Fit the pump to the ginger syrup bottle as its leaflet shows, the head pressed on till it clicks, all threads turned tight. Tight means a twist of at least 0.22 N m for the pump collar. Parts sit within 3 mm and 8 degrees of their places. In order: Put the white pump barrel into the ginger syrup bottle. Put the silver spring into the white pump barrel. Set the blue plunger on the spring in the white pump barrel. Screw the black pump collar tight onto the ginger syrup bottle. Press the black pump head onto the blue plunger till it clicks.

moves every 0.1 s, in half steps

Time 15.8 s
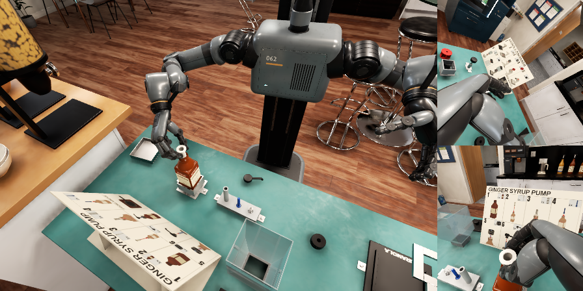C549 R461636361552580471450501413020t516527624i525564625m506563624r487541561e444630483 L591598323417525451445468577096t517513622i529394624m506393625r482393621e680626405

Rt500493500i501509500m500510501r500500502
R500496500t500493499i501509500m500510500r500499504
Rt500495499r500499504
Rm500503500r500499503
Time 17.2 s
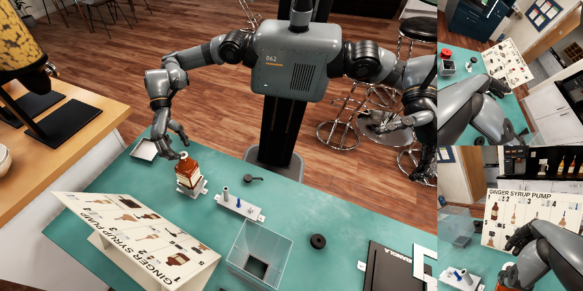C549 R462633361552581472450501413038t516520623i526573624m506574625r487540566e442627481 L591598323417525451445468577096t517513622i529394624m506393625r482393621e680626405

R557508468508494514500
R573528458509492519500
R580540454509492519500
R585544453509492519500e493512405
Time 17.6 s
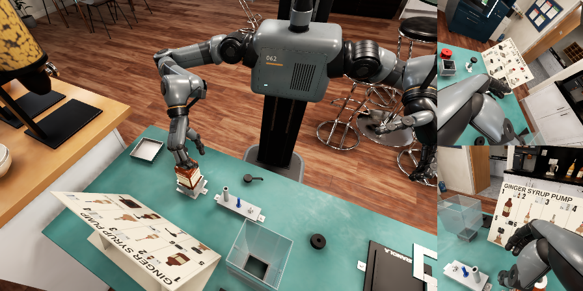C549 R476638353542588480455501411038t516520623i526573624m506574625r487540566e437620469 L591598323417525450445468577096t517513622i529394624m506393625r482393621e680626405

R588544453508492520500
R590544453509492521500
R586542454509492521500
R588544453508490520500
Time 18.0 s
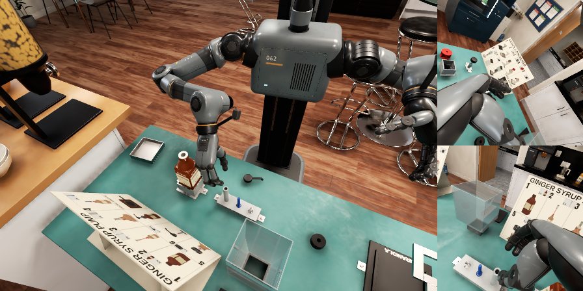C549 R493647343529595488459501409038t516520623i526573624m506574625r487540566e440627445 L591598323417525450445468577096t517513622i529394624m506393625r482393621e680626405

R586546454507490521500
R583546457507492521500
R572554462507492521500
R559566469508492520500
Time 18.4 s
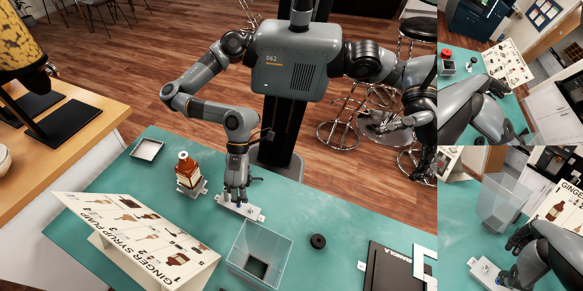C549 R509658334514599495465500406038t516520623i526573624m506574625r487540566e450632424 L591598323417525450445468577096t517513622i529394624m506393625r482393621e680626405

R537566481507492519500
R520558492505492520500
R507542499504494516500
R503526500501496510500
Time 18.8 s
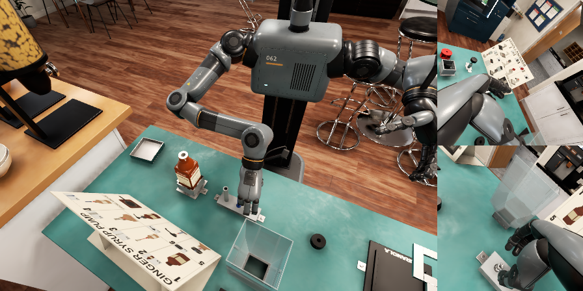C549 R514670332500600500470500405038t516520623i526573624m506574625r487540566e456635417 L591598323417525450445468577096t517513622i529394624m506393625r482393621e680626405

R500512500501498504500
hold
hold
hold
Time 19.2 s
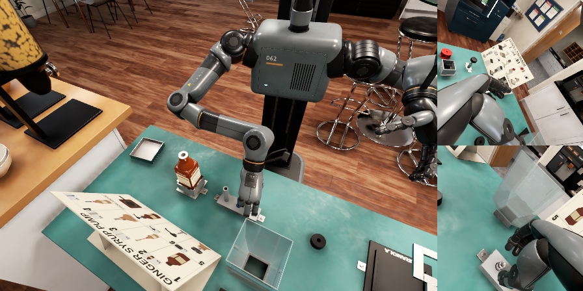C549 R514672332498600501470500404038t516520623i526573624m506574625r487540566e457635417 L591598323417525451445468577096t517513622i529394624m506393625r482393621e680626405

R499504501t500505500i500496500m500495500
R497512500499502499500t500510500
R497524500i500496500m500495500
R497532500499500499500t500503500i500496500m500495500
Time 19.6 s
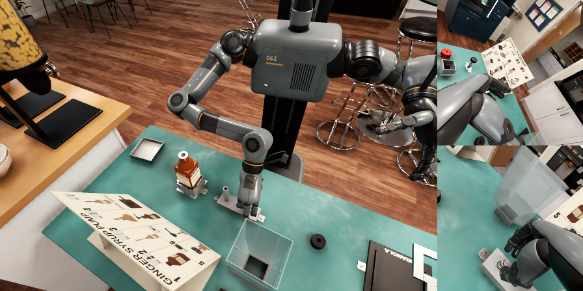C549 R514675332499600500470500405024t516528623i526569624m506568625r487540566e457636418 L591598323417525451445468577096t517513622i529394624m506393625r482393621e680626405

R499528501t500502500i500496500m500495500e497504506
R499518501i500496500
Rt501501500i500499500m500499500
Rt501506499i500498500m500498499r500500498
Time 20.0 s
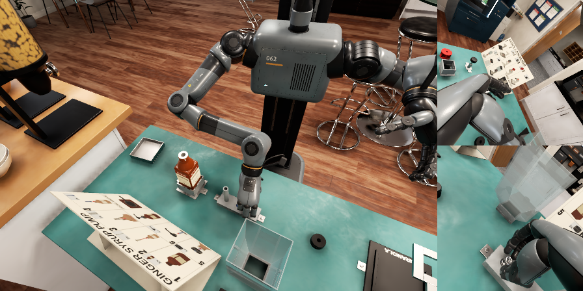C549 R513679332499600500470500405020t517529623i525565624m506564625r487540566e456637419 L591598323417525451445468577096t517513622i529394624m506393625r482393621e680626405

R500500500t500499500i500501500m500499500r500500501
Rt500503499i500498499m500497499r500500499
Rt500499501i500498500m500498501r500500501
Rt500502501i500497501m500496501r500500501
Rt500502501i500498501m500496501
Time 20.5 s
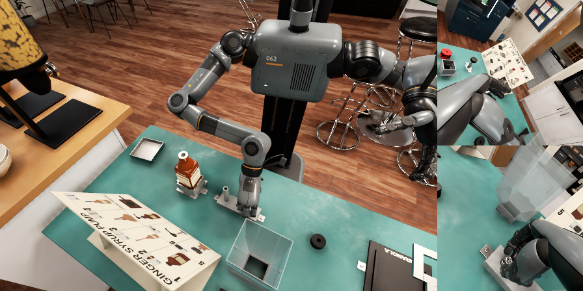C549 R513679332499600500470500405016t517531623i525563625m506561625r487540566e456637419 L591598323417525451445468577096t517513622i529394624m506393625r482393621e680626405

Rt500504500i500496500m500494500
Rt500505500i499494500m500494500
Rt500505500i499494500m500494500
Rt500499500i500496500m500495500
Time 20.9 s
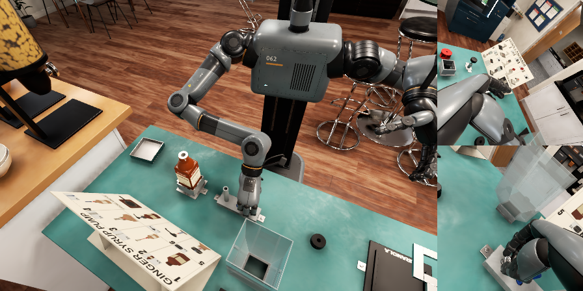C549 R513679332499600500470500405007t517534624i525559625m506555626r487540567e456637419 L591598323417525451445468577096t517513622i529394624m506393625r482393621e680626405

Rt500504498i500498498m500498498r500500499
R500500500t501506498r500500497
R500492500t501509498i500497499m500498498
R500478500r500500497
